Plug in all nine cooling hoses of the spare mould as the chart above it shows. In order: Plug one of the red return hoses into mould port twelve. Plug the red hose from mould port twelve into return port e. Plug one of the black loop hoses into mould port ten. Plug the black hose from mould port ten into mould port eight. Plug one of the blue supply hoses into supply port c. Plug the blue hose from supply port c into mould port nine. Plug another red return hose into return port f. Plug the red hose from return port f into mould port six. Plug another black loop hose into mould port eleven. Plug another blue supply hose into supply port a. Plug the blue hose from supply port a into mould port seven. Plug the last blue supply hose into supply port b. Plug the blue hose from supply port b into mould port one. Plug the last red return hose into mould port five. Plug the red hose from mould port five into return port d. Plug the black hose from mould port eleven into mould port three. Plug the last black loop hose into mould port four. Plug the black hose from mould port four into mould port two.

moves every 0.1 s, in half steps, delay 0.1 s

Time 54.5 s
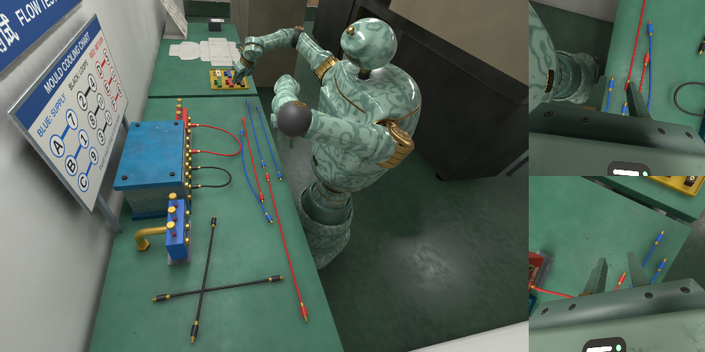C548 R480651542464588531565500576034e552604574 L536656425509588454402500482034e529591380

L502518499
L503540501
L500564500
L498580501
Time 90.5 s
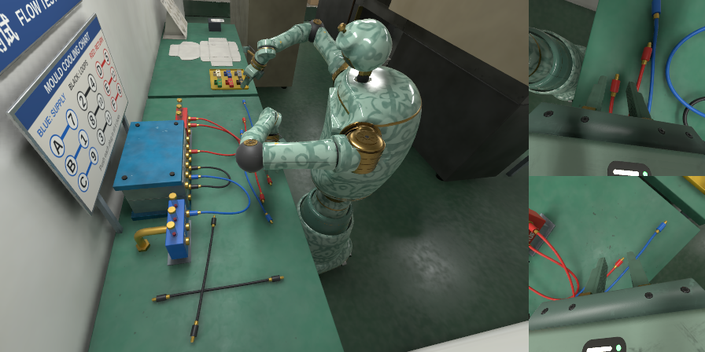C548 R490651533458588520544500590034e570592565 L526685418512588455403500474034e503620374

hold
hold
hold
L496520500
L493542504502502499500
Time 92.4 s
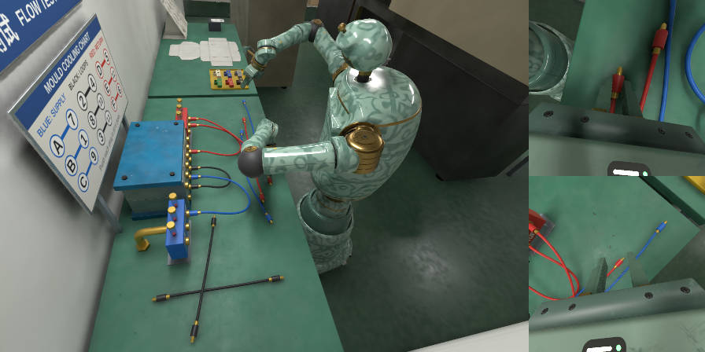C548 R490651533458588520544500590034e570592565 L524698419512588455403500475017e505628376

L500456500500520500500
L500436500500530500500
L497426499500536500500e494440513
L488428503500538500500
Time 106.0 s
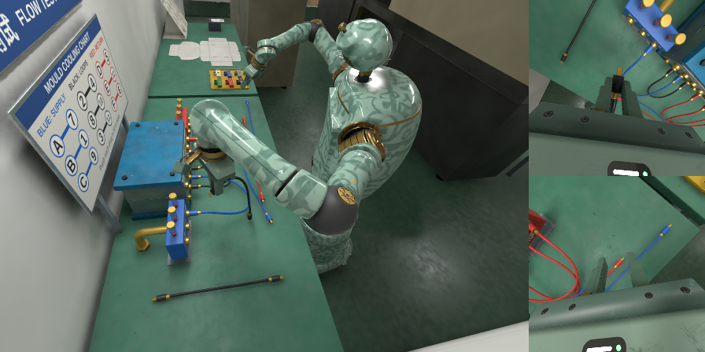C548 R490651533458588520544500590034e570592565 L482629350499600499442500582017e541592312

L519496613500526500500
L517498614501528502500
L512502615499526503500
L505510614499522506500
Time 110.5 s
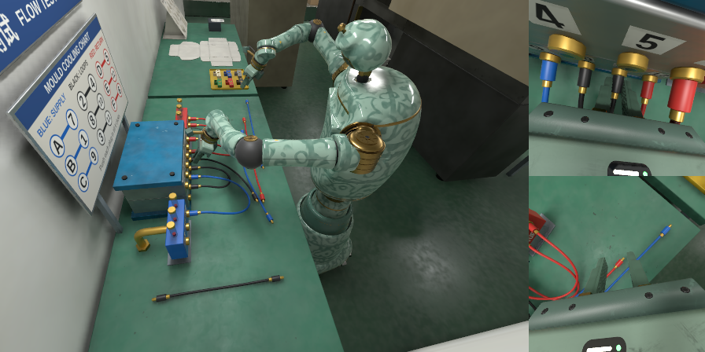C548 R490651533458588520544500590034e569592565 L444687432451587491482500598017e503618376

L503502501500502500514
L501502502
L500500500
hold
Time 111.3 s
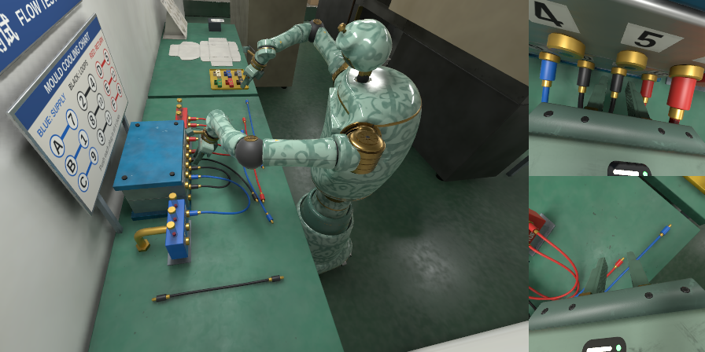C548 R490651533458588520544500590034e570592565 L444687432451587492483500598031e503618376

L534428502500490500500
L537412503499482498500
L534400502499472498500
L533394501499464498500
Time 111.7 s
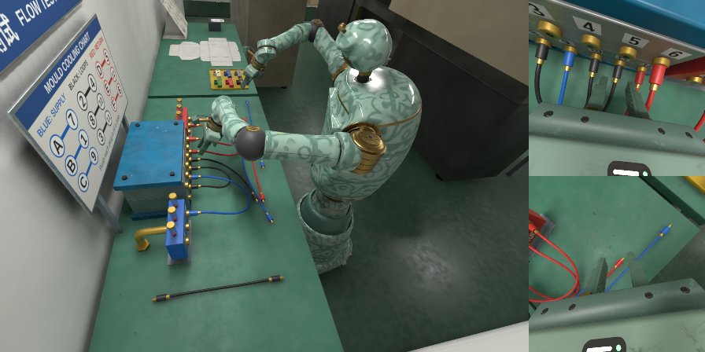C548 R490651533458588520544500590034e570592565 L451671433452587488474499597031e503609374

L531392500499462498500e510432527
L533392501501460497500e512436528
L535400499501460497500
L536412501499460498503
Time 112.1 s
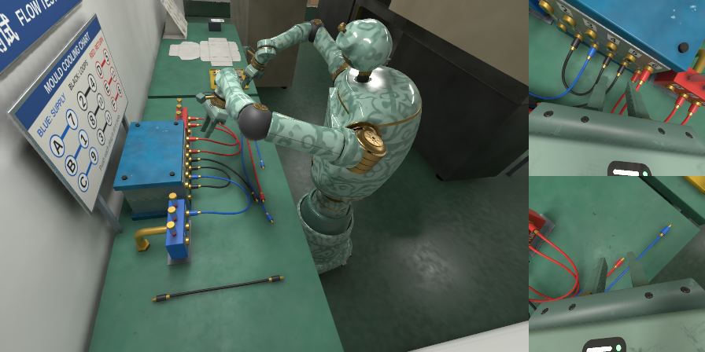C548 R490651533458588520544500590034e570592565 L457649433458587476449499586031e505594378

L543434504499460498500
L550458504499460498500
L554486504500460500500
L560508505500460500500
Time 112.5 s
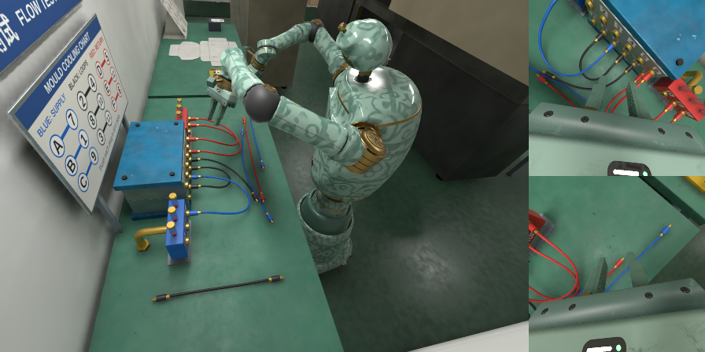C548 R490651533458588520544500590034e570592565 L466637434467588465427500568034e508584385

L565536507499460498500
L572556510499460498500
L575570510501462497500e486552516
L576576509502462499500
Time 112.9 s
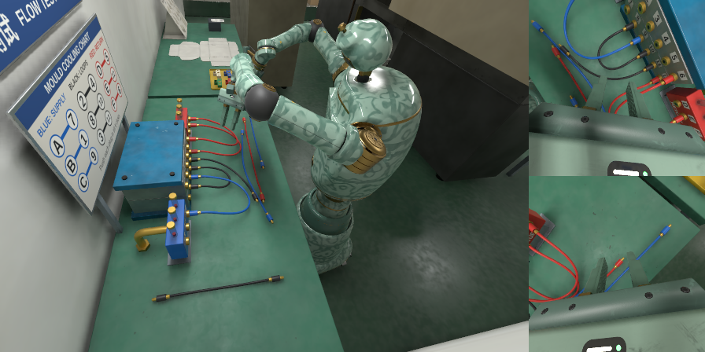C548 R490651533458588520544500590034e570592565 L480646436478588457410500544034e508586389

L576580509502462499500
L577580511499462498500e494554520
L577578511499460498500
L579578510502460499500
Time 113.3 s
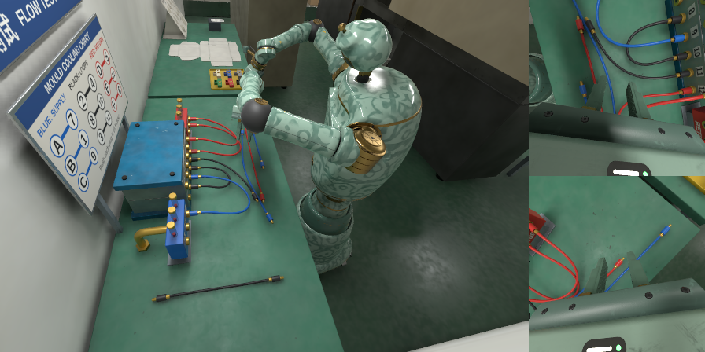C548 R490651533458588520544500590034e570592565 L496663438491588453402500518034e506599393

L577580511502460499500
L575578510502462499500
L565566509502468499500e504562510
L549548507500476500500
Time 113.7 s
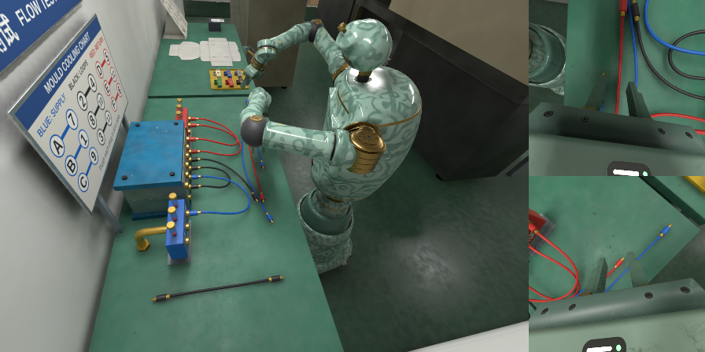C548 R490651533458588520544500590034e570592565 L512679440505588453400500490034e505615395

L528528504500486500500
L510510501
hold
hold
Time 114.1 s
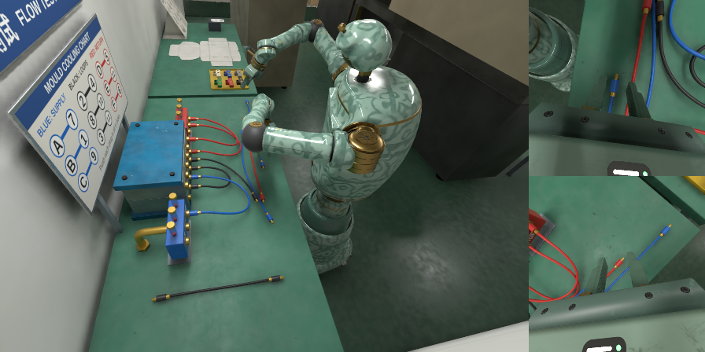C548 R490651533458588520544500590034e570592565 L517685441509588454402500482034e506621396

L499520506500498500500
L496540509
L498548508502498499500
L500542507503498501500
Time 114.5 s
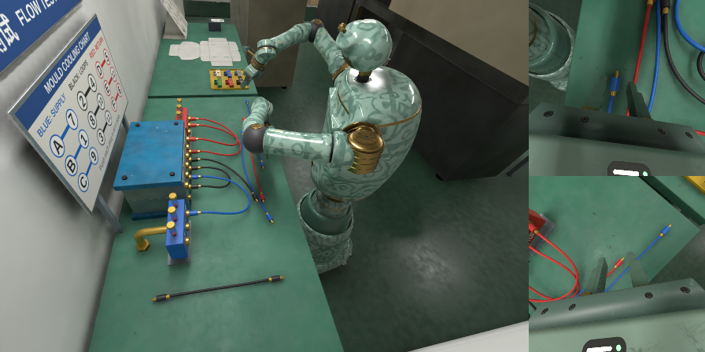C548 R490651533458588520544500590034e570592565 L516690442509588454402500481034e507624398

L500536504
L498532501
L500520500
hold
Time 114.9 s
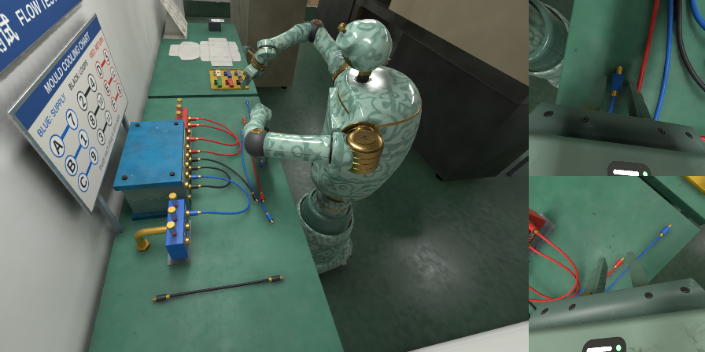C548 R490651533458588520544500590034e570592565 L516698443510588454402500480034e508629399

hold
L502498499500500500466
hold
hold
hold
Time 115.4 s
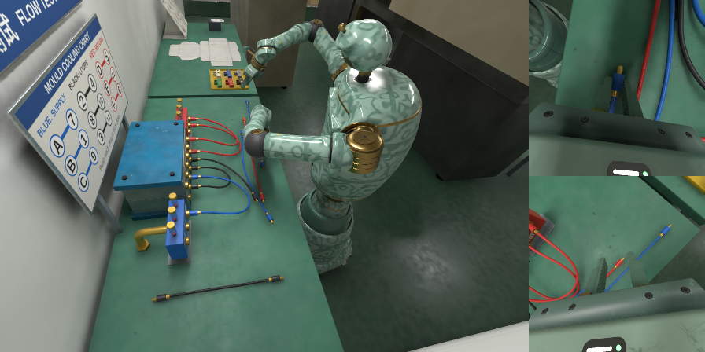C548 R490651533458588520544500590034e570592565 L516698443510589454402500480017e508629399

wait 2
L502472499500510500500
L501444497500520500500
L496424486500528500500e488442491
L491422470498534501500e486436478
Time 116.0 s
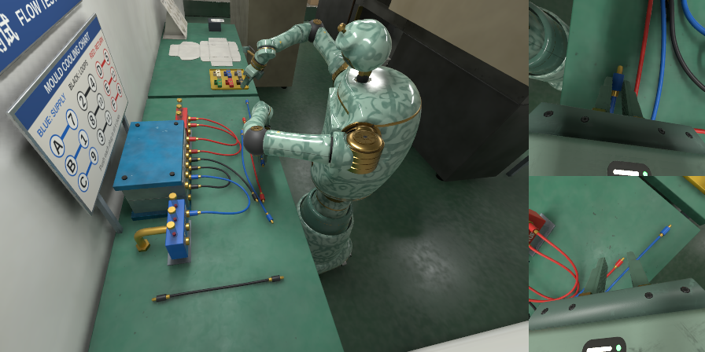C548 R490651533458588520544500590034e570592565 L516692443506589454401500487017e507625399

L480438444498538501500
L469458420497538499500
L461476404499538498500
L459484396499538498500
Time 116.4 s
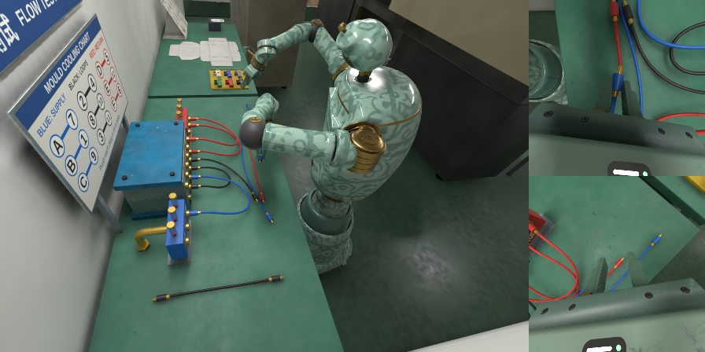C548 R490651533458588520544501590034e570592565 L512680432493589454401499513017e504612389

L460488393499538498500e501466391
L460488393498538501500e510468390
L460488393498538501500e519468387
L460488393498538501500
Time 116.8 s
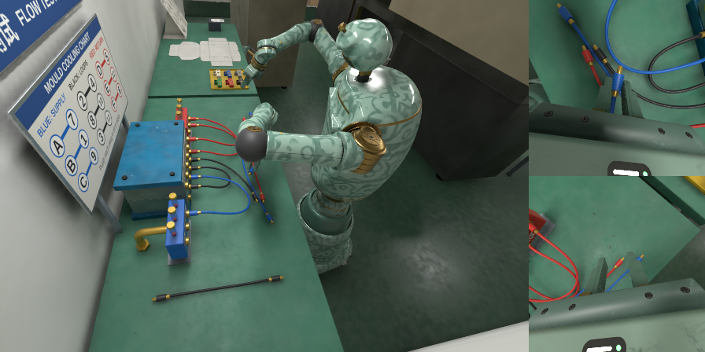C548 R490651533458588520544501590034e570592565 L503677411481589458408500540017e504604366

L460488393500538500500
L460488393500538500500
L460488393498536501500
L459488396498536501500
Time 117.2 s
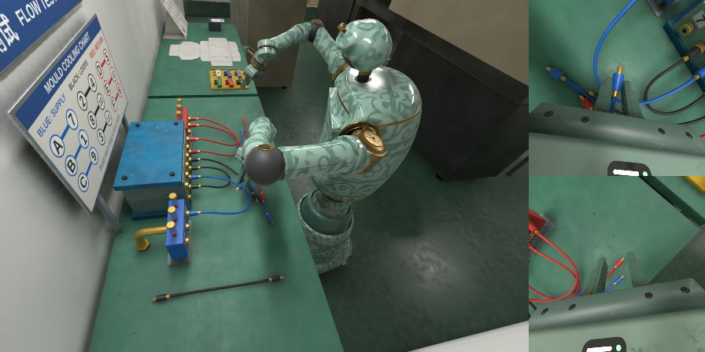C548 R490651533458588520544501590034e570592565 L495675388470589465423500564017e512598341

L459488396498538501500
L459488396500538500500
L461488395500538500500
L460488398499536503500e609544421
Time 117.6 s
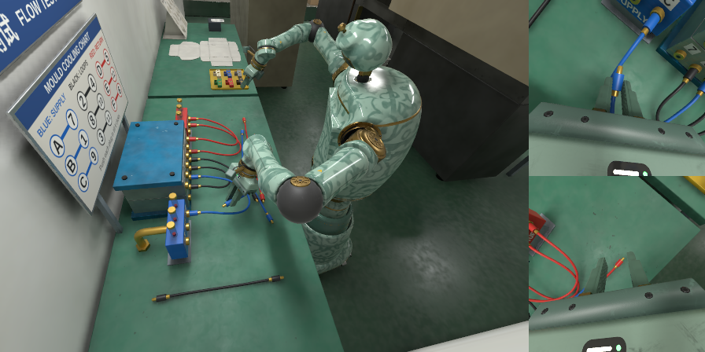C548 R490651533458588520544501590034e570592565 L486673367462589474444500583017e531598317

L459496403499536503500e599554439
L460506409498534501500e582548458
L463522422498532501500
L465532437498528501500
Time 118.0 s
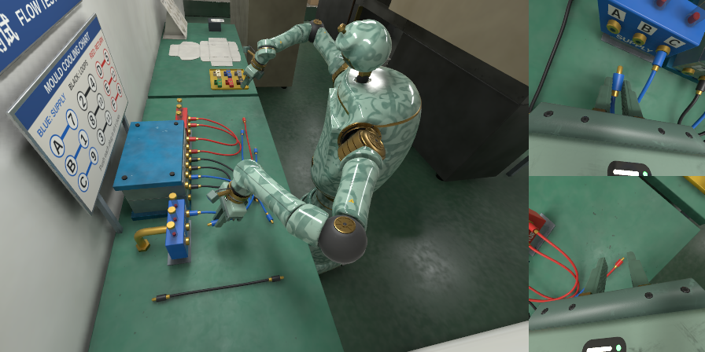C548 R490651533458588520544500590034e570592565 L478672346456589485467500594017e551608304

L466528460500518500500
L467514481500510500500
L480504494
hold
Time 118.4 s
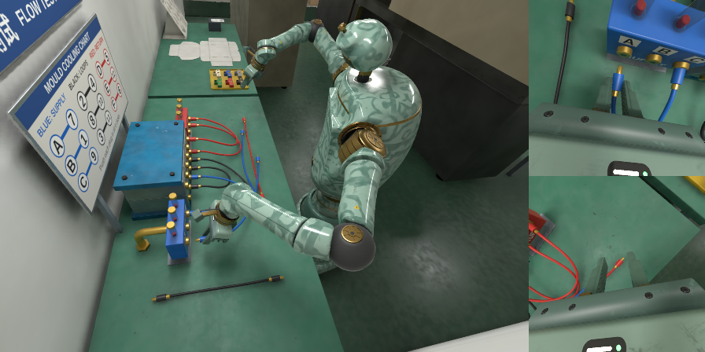C548 R490651533458588520544500590034e570592565 L471678337455589491481500598017e554610303

L500498500
hold
L498498501
L491498501
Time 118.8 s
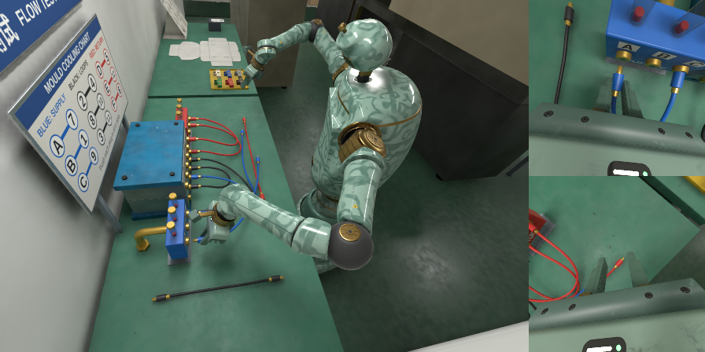C548 R490651533458588520544500590034e570592565 L470678336454589491481500598017e553610303

L484500501
L480500498
L481498495
L481498495
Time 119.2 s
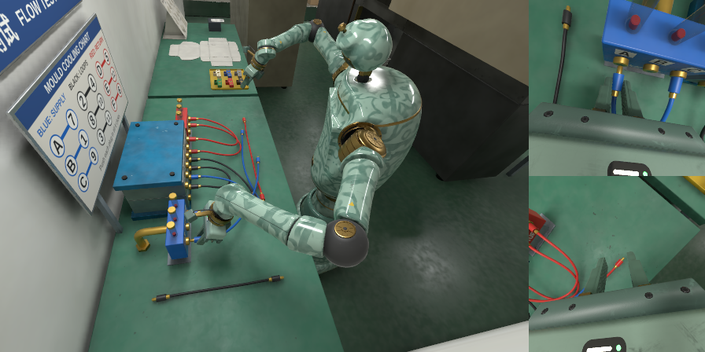C548 R490651533458588520544500590034e570592565 L467678336455589491481500598017e551609304

L478498495501500502500
L474500495
L471500495
hold
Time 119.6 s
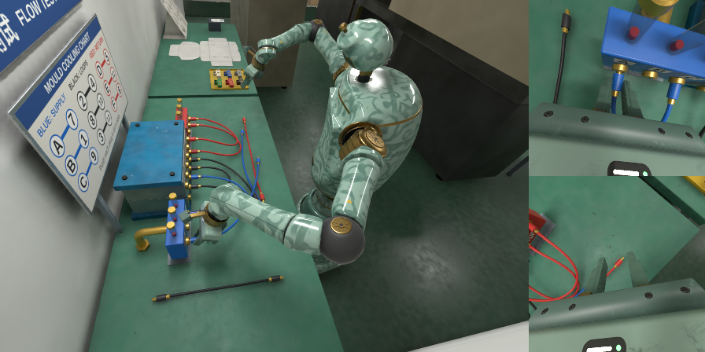C548 R491650533458588520544501590034e570592565 L465678336456589492481500598017e548609305

hold
L481500495
hold
L486500497
L492500498
